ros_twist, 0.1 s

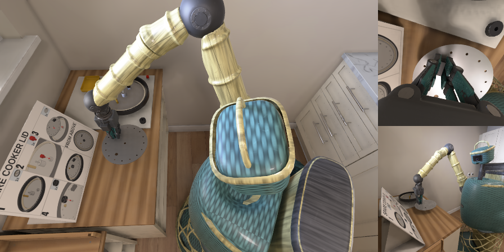R 635 -41 883, 0 -1 -100, -87 -49 0, 12. Base. Camera 117 228 1672, 24 -49 -84, -89 -46 1

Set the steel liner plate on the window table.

twist: {linear: {x: 0.003, y: -0.001, z: -0.167}, angular: {x: 0.00, y: 0.00, z: 0.00}}
gripper: {position: 0.000}
cmd_vel: {linear: {x: 0.000, y: 0.000}, angular: {z: 0.00}}
